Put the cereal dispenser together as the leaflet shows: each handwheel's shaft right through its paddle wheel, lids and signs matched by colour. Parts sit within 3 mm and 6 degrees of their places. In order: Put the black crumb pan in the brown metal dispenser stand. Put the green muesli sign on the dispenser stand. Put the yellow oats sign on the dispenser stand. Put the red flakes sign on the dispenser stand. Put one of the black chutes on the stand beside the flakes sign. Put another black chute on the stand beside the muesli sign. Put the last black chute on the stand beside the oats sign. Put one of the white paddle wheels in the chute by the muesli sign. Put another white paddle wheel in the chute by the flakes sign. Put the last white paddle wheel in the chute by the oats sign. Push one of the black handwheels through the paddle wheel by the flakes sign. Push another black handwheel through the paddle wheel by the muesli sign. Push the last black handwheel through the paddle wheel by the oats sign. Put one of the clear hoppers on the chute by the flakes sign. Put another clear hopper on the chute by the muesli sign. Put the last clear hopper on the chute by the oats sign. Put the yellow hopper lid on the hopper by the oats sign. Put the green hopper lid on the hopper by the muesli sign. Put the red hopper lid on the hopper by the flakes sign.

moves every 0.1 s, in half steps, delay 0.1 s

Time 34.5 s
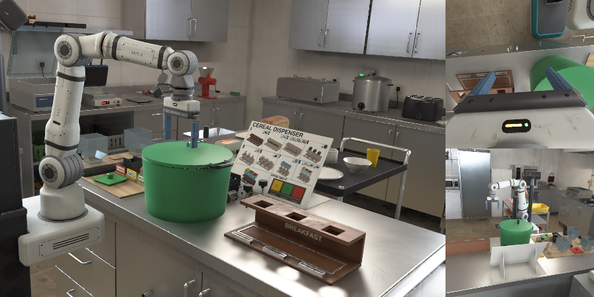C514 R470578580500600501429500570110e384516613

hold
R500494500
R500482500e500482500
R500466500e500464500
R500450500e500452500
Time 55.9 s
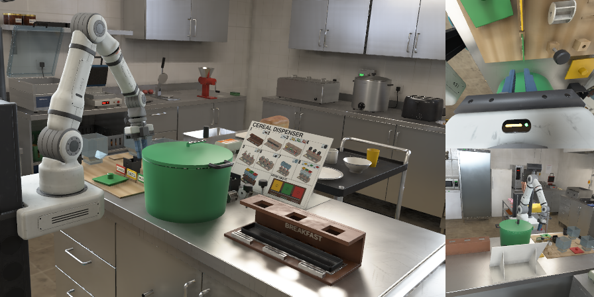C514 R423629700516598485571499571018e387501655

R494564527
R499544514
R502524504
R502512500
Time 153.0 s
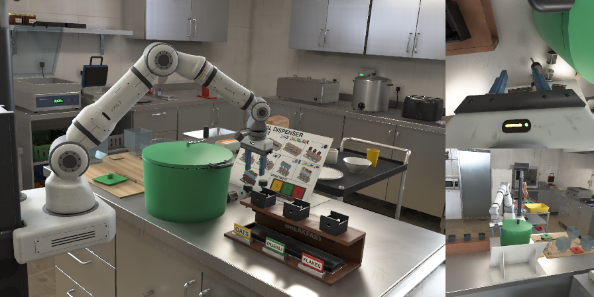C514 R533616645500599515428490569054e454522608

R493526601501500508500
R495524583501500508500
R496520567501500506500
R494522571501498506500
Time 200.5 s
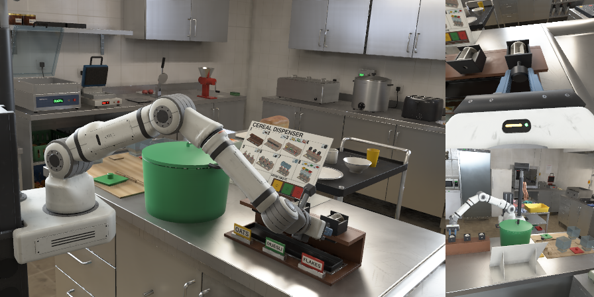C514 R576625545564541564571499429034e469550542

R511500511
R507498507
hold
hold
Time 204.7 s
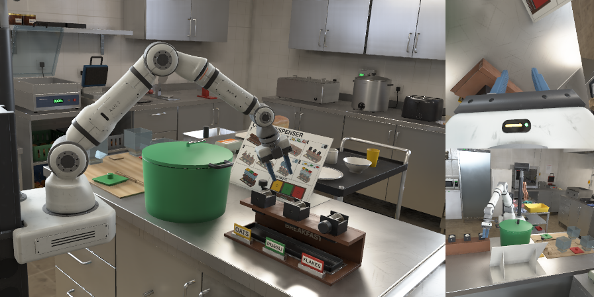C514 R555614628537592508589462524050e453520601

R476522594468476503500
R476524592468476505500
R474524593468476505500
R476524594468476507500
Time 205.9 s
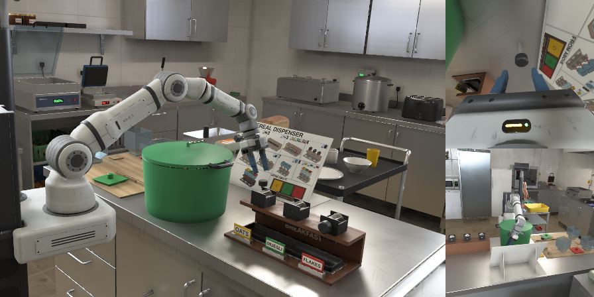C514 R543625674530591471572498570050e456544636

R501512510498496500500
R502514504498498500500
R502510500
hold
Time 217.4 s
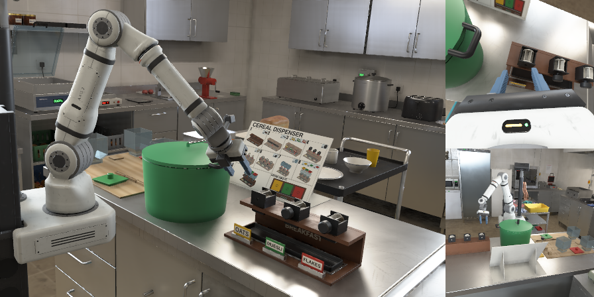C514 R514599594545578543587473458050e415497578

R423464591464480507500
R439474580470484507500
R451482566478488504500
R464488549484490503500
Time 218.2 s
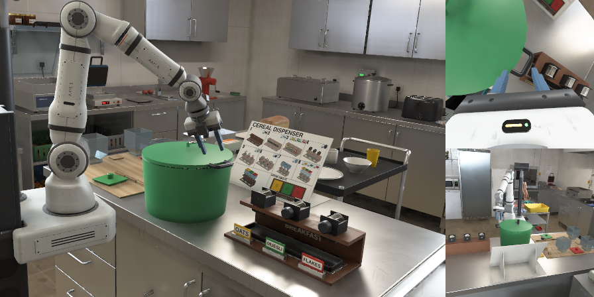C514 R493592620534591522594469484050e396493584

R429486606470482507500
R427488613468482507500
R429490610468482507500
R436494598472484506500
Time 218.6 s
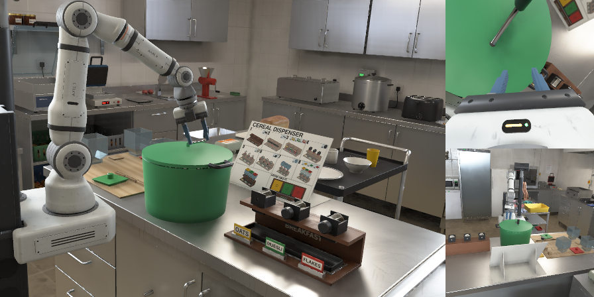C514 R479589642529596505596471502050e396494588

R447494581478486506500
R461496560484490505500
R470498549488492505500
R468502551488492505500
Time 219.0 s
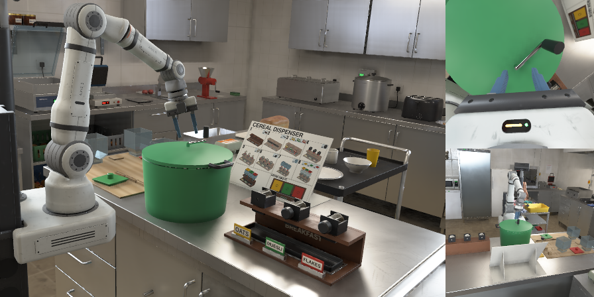C514 R470588655526596495596475513050e399495595

R461504566484490503500
R449512589478488504500
R441522607472484504500
R438536616470484505500
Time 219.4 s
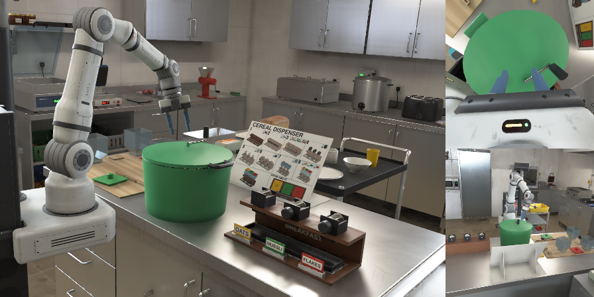C514 R461590671524596483595480524050e403498608

R442548615470484505500
R445560611472484504500
R451570609474484502500
R455578606476486502500
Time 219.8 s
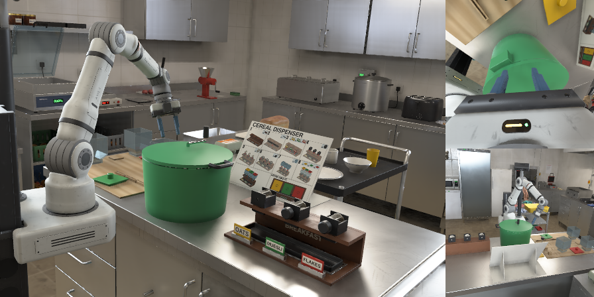C514 R451599691524592469592488536050e406506628

R459584602476486502500
R462582596478488502500
R467574583480488500500
R480546552
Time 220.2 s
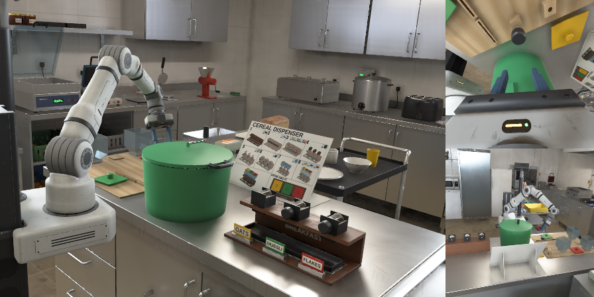C514 R443617714527585455588496547050e406530658

R492518519496496500500
hold
hold
hold
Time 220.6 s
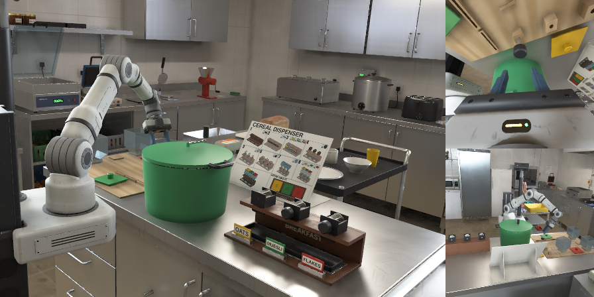C514 R441619716528584454588498548050e406534660

hold
R502498500
R502498500
hold
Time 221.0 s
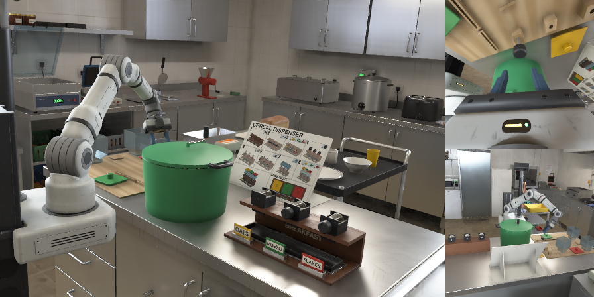C514 R442619716528584454588497548050e406534660

hold
hold
hold
R494516519496498500500
R489534533492496501500
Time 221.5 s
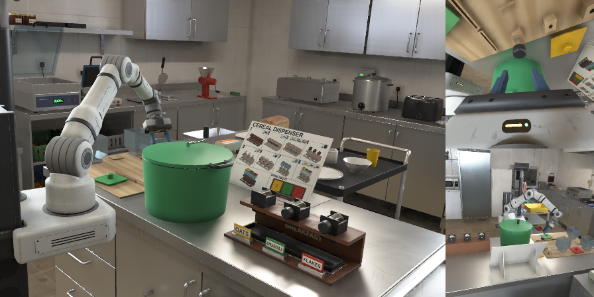C514 R442620717528584453587498549050e406535661

R489540531490496501500
R495530516
R500516500
R502508496
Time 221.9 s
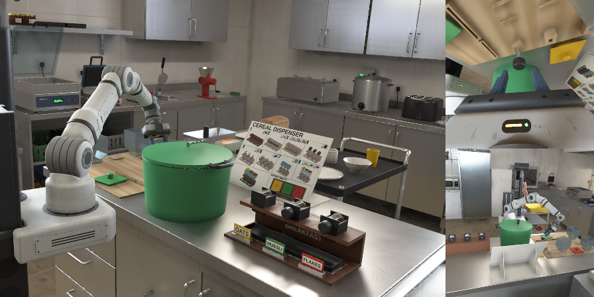C514 R440626721528582450587500550050e406543667

R500504498
hold
hold
R500500500
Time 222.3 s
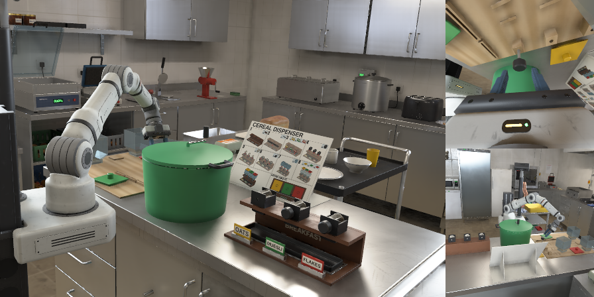C514 R440627721529582450587500550050e406543667

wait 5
R498500500
hold
hold
hold
R505516490
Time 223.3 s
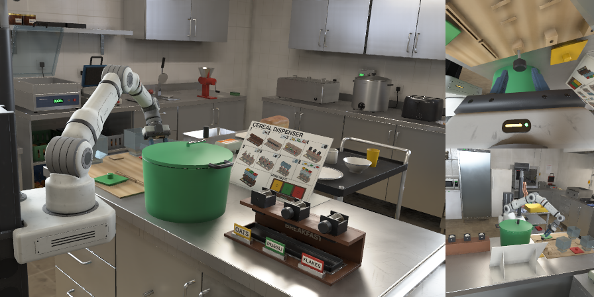C514 R440627721529582450587500550050e406543667

R508530481498498500500
R512538477
R510534479
R510530481
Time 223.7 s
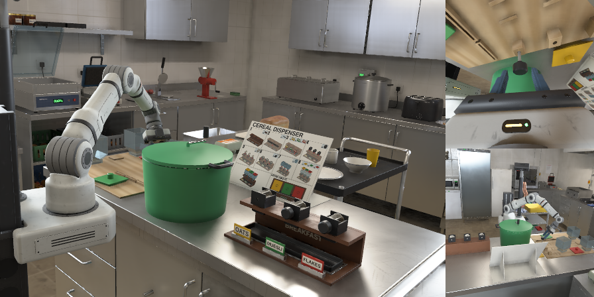C514 R442632718529582450586501551050e406543667

R509524483
R507514491
R502506496
hold
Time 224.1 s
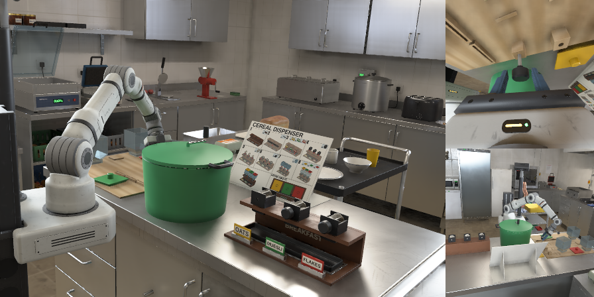C514 R443637715529582450586501551050e408543666

R498500500500500500460
R500498500500500500460
R500500500500500500460
hold
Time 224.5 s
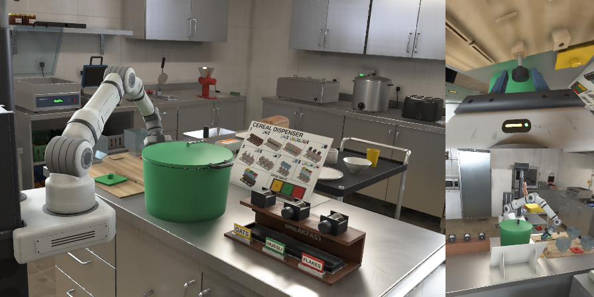C514 R443637715529582450586501551045e408543666

R500500500500500500460
hold
hold
hold
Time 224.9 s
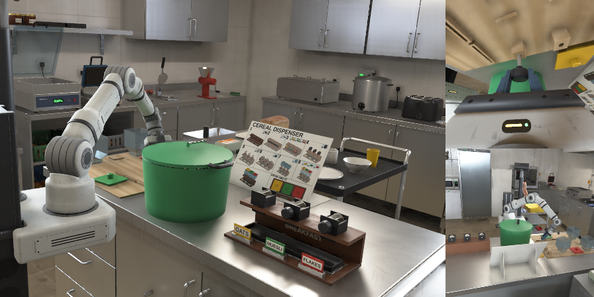C514 R443637715529582450586501551034e408543666

R500470500
R500442500
R504426496504502500500
R507430485510504497500
R515426469520506494500
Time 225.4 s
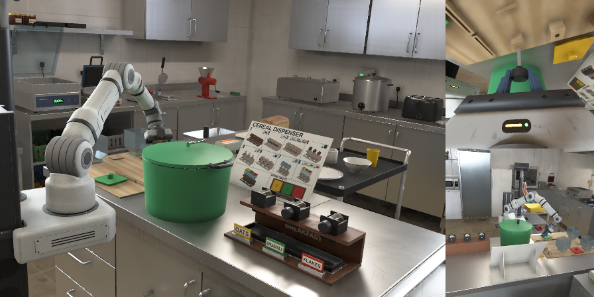C514 R444626715529582451586500550034e407536662

R522418452529510491500
R529406437537514491500
R532402433541516490500
R534400429543516492500
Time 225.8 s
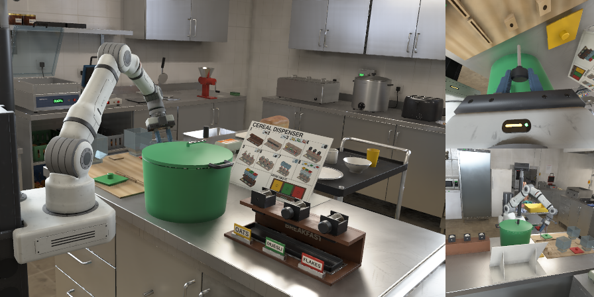C514 R448610705531589467589485542034e406515641

R536402425543516492500
R541408418544518494500
R543420414544518496500
R544434408542518498500
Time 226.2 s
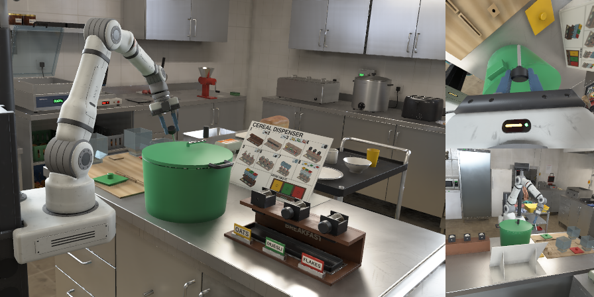C514 R456591689533594492592470524034e402499613

R544448406538516499500
R541466416530514499500
R534482431522510500500
R527492445516508501500
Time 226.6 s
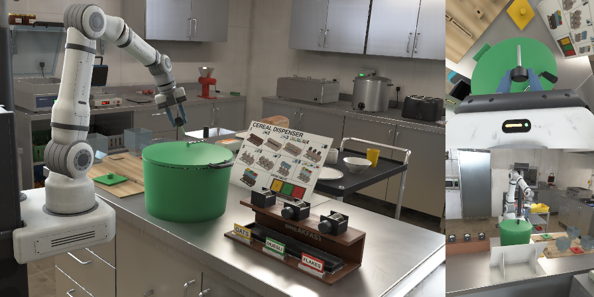C514 R464582672534593512594465506034e395494592

R522496452514506501500
R527498441516508501500
R538500423520510502500
R548502402526514502500
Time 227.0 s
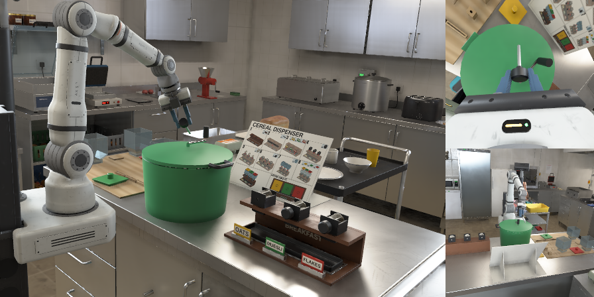C514 R469582662534592520594466499034e392493587

R553504389530516501500
R553508389528518500500
R551510395526516500500
R543512414520514498500
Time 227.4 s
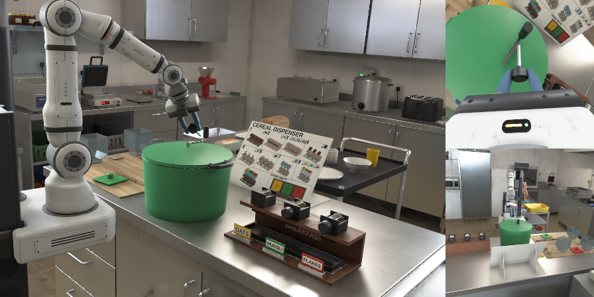C514 R478583642535587534593469483034e385493580

R534510431516512499500
R526510448512510499500
R524512452512508501500
R533524437516512501500
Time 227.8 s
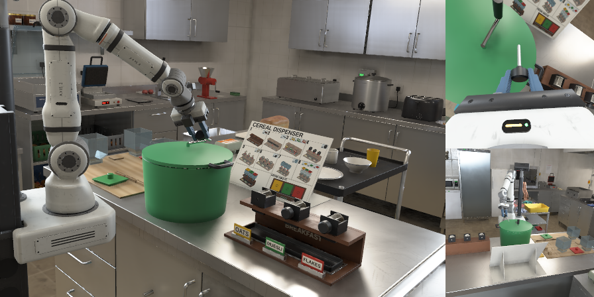C514 R486585626540581543591471470034e385493581

R543534416522516500500
R552548403526520502500
R556558401526520502500
R556570405526522502500
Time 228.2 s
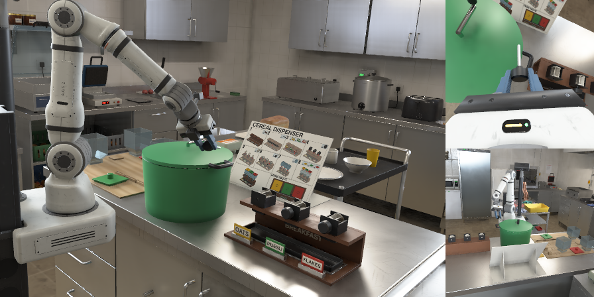C514 R494591612544575550588477458034e393493582

R555578411524522502500
R553584417524522502500
R553588421522520502500
R550586425520520502500
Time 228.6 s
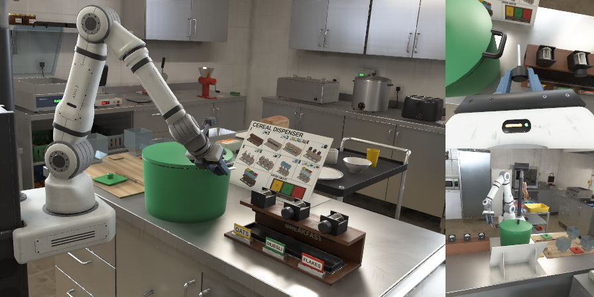C514 R506608592551565556580488441034e422500572

R545578434518518502500
R536562451516514501500
R531548465512510501500
R525530484508506499500
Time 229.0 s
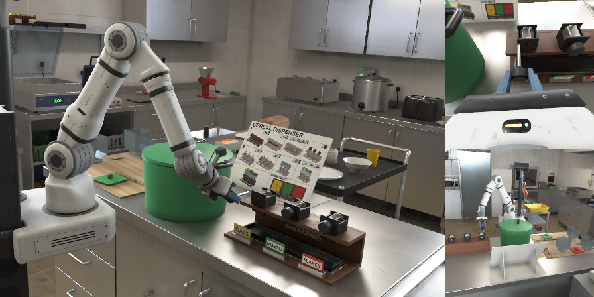C514 R515622580557559558573497432034e439509562

R520516496504504500500
R514506505
R509502507
hold
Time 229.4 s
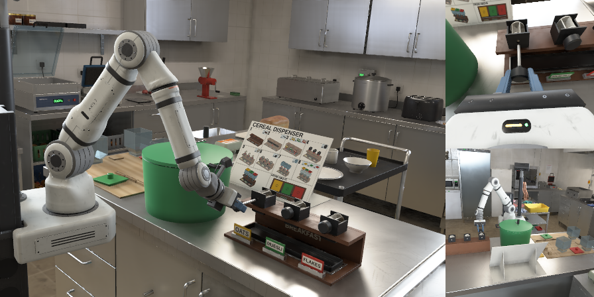C514 R519626579558557558571499430034e442512561

R500498502
hold
hold
hold
R504498504500498500500
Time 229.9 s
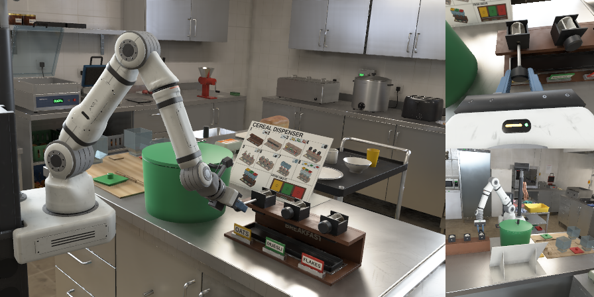C514 R519625579558557558571499430034e442512561

R506498505500496502500
R511500509
R511500509
R511498511
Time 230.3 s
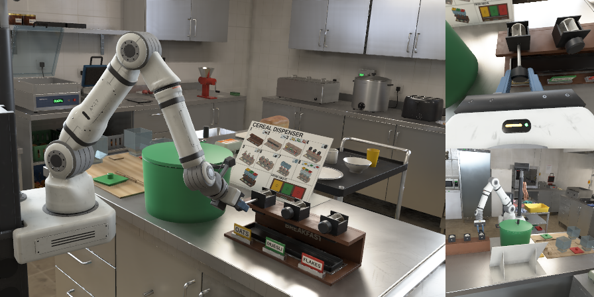C514 R521625580556558559572500431034e443512562

R513498513
R518500521
R524500526
R528500528
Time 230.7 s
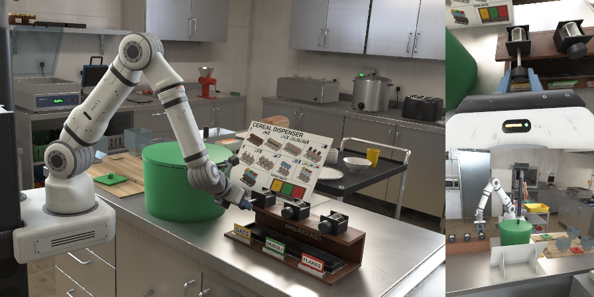C514 R524625584557558559572499431034e445513564

R528498528
R524500524
R520498520
R517500517
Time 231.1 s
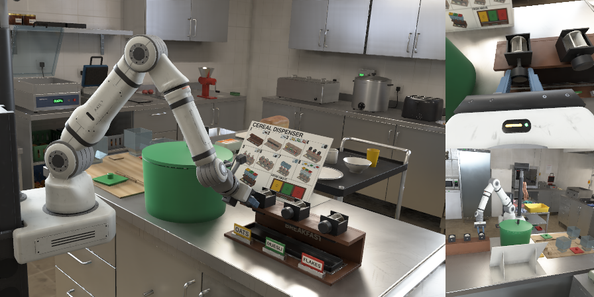C514 R529625589556558559573500431034e447514567

R515498515
R511500513
R507500507
hold
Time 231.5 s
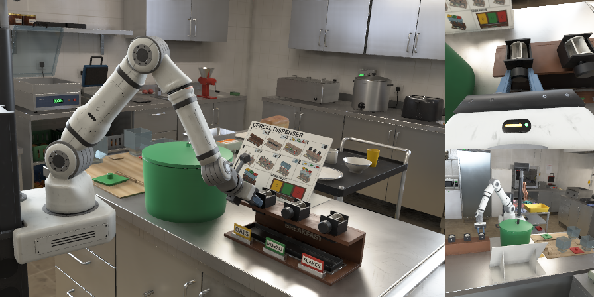C514 R532625592557558559572500431034e449515568

hold
R500498500
hold
hold
R500500500
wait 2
R500500500500500500514
R500500500500500500511
hold
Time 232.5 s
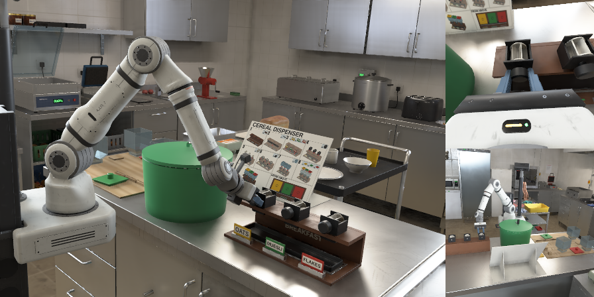C514 R532625592557558559572499431039e449515568

hold
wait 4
R485484485
R470470472
R456452474496496500500
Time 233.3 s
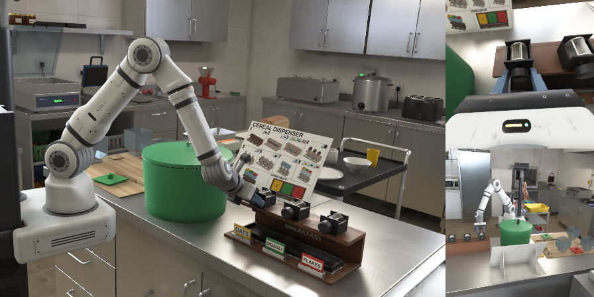C514 R531624590556558559572500431045e445512567

R447444490492492501500
R435426516486484503500
R419414537480476506500
R408410556476470504500
